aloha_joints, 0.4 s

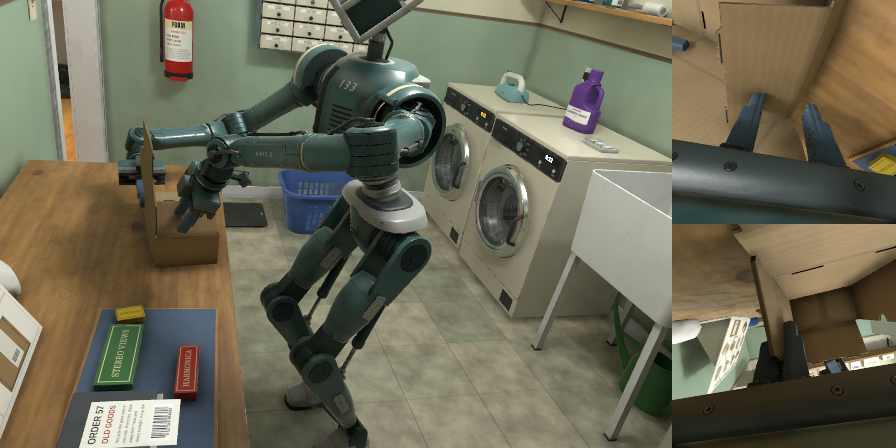R joints 42 27 -38 67 106 -71 -80, 551 -89 861, 6 91 -41, -100 5 -2, 3. L joints 102 48 -114 108 88 -43 61, 504 129 922, 32 -40 -86, 6 91 -40, 39. Torso joints 373. Base. Camera 704 1147 1463, -43 -78 -45, -90 42 14
[1.775, 0.834, -1.982, 1.883, 1.538, -0.753, 1.069, 0.35, 0.735, 0.478, -0.656, 1.167, 1.854, -1.240, -1.392, 0.02, 0.373, 0.000, 0.000, 0.000]

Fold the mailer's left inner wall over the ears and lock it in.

[1.798, 0.645, -2.042, 1.864, 1.356, -0.910, 1.271, 0.57, 0.740, 0.482, -0.666, 1.181, 1.837, -1.232, -1.377, 0.00, 0.373, 0.000, 0.000, 0.000]
